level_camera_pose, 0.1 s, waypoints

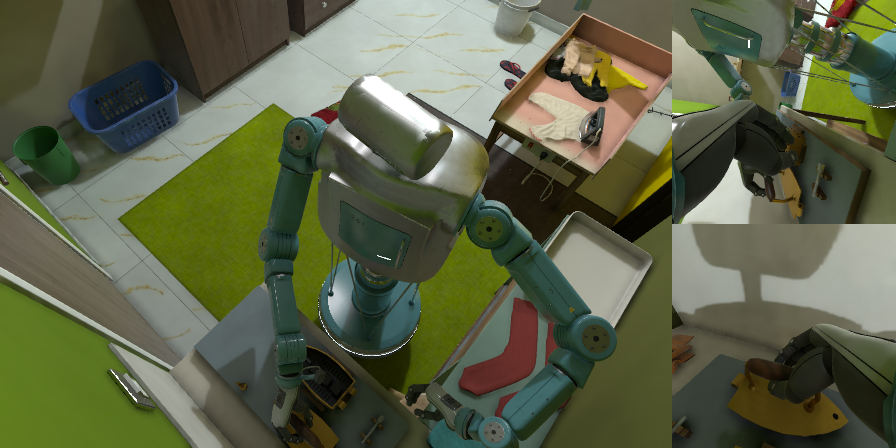R -73 1161 64, 46 78 -42, -67 0 -74, 22, tips 15 27 123, 24 65 125, 7 64 124. L 205 1120 113, -52 84 -12, 43 13 -89, 10, tips 16 -35 122, 23 -60 124, 6 -60 124. Base. Camera 1274, 1 87 49, 100 -1 0
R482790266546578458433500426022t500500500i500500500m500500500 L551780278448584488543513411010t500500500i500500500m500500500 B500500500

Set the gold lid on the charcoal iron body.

R482790266547578458433500426007t502517495i498489497m499490497 L551780278448584488543514411019t499506501i500496501m500497501
